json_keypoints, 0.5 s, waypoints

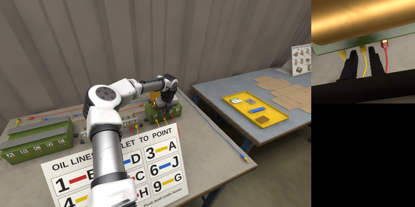R 801 -312 84, 12 0 -99, -2 -100 0, 23. Base. Camera 250 -32 631, 74 -30 -61, -37 -93 0
{"arm": {"points": [786.8, -311.6, 202.8, 801.7, -290.3, 83.8, 801.0, -333.1, 83.7]}, "base": [0.0, 0.0, 0.000]}

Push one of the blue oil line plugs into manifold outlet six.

{"arm": {"points": [758.0, -332.3, 229.4, 777.3, -316.0, 110.2, 762.2, -356.0, 110.0]}, "base": [-0.1, -0.2, 0.000]}
